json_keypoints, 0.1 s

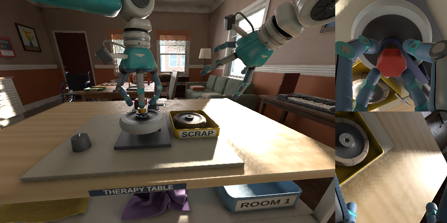R 547 -235 209, 76 23 -60, 29 -96 0, 126, tips 0 -82 118, 82 0 118, 0 82 118, -81 0 118. L 500 17 142, -1 0 -100, -10 99 0, 42, tips 0 28 123, 27 0 123, 0 -27 123, -27 0 123. Camera 169 -12 233, 93 -12 -35, -13 -99 0
{"right": {"points": [455.7, -263.1, 281.5, 526.5, -165.3, 209.7, 568.5, -305.3, 209.1], "thumb": [0.0, -81.8, 117.7], "index": [82.0, 0.0, 117.6], "middle": [0.0, 81.8, 117.6], "ring": [-81.5, 0.0, 118.0]}, "left": {"points": [501.5, 17.1, 262.0, 496.6, 48.0, 142.1, 502.9, -13.3, 141.9], "thumb": [0.0, 27.7, 123.5], "index": [26.9, 0.0, 123.1], "middle": [0.0, -27.3, 123.2], "ring": [-27.2, 0.0, 122.8]}}

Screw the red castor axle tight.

{"right": {"points": [455.7, -263.1, 281.5, 526.4, -165.2, 209.7, 568.4, -305.2, 209.1], "thumb": [0.0, -82.1, 117.6], "index": [82.0, 0.0, 117.7], "middle": [0.0, 81.8, 117.2], "ring": [-81.1, 0.0, 118.0]}, "left": {"points": [501.8, 17.3, 262.2, 493.2, 47.4, 142.3, 506.5, -12.8, 142.1], "thumb": [0.0, 27.5, 123.5], "index": [27.3, 0.0, 123.2], "middle": [0.0, -27.8, 122.7], "ring": [-27.0, 0.0, 123.1]}}
